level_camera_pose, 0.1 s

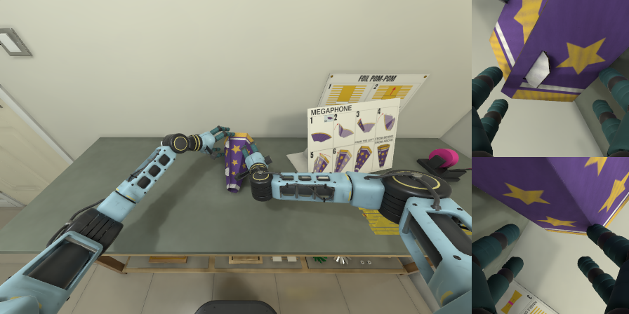R 75 428 481, 0 30 95, -54 -80 25, 62, tips 19 -36 131, 19 42 131, -19 37 131, -19 -37 131. L -48 419 542, 68 43 59, -42 89 -16, 90, tips 19 53 131, 19 -53 131, -19 -53 131, -19 53 131. Base. Head 0 43. Camera 523, 0 68 73, 100 0 0
R519607370500530595446420525062t500500500i500500500m500500500r500500500 L488605385568543559458589484090t500500500i500500500m500500500r500500500 B500500500 E500500

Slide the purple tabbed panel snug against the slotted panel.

R519609370501531595444422526046i500478498 L489604385569542559460590483075t502489501
